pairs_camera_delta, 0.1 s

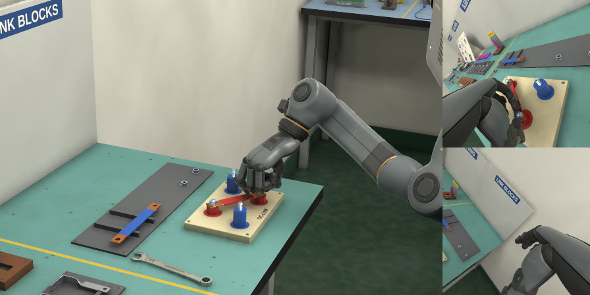R 97 -396 1626, -2 92 39, -100 -5 8, 96, tips 17 -13 122, 29 106 124, 6 107 125, -18 107 121. L 81 95 1530, -2 92 39, 86 -19 48, 5, tips 17 -31 108, 25 -61 109, 6 -44 74, -13 -40 66. Camera 719, 2 -92 -39

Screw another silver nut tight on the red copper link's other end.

R: position x=-1 y=+0 z=+2 rotation rx=-0.1 ry=+0.1 rz=+0.0 | L: position x=+0 y=-1 z=+1 rotation rx=+0.0 ry=-5.9 rz=-2.5 grip=-1 thumb thumb_x=+0 thumb_y=+0 thumb_z=+0 index index_x=+0 index_y=+0 index_z=+0 middle middle_x=+0 middle_y=+0 middle_z=+0 ring ring_x=+0 ring_y=+0 ring_z=-1
